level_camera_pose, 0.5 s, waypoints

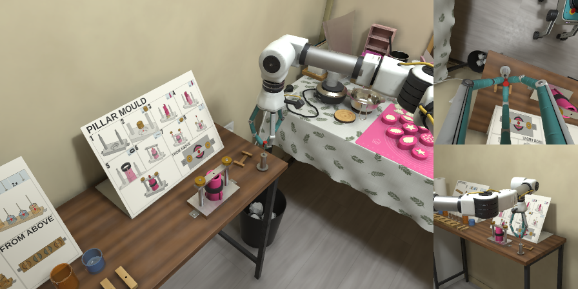R 157 682 799, 0 100 0, -80 0 -59, 12, tips 0 -12 199, 10 6 200, -11 6 200. Base. Camera 798, 0 65 76, 100 0 0
R539670450500600500420500441012t500500500i500500500m500500500 B500500500

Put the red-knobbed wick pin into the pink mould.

R539666450500600500420500441000t500512497i488493495m514491495
